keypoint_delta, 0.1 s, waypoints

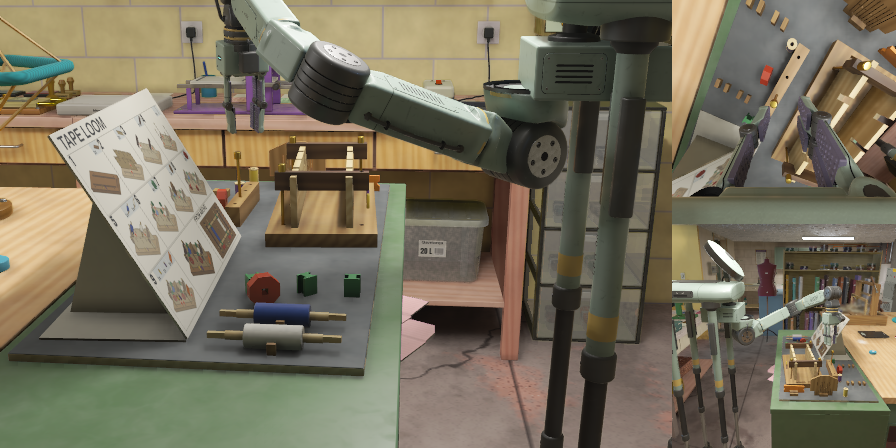R -171 254 1471, -2 99 10, 91 -2 42, 35. Base. Camera 1306, 0 29 96, 100 0 0

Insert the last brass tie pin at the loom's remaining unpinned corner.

R490509496498499499499500498 B500500500
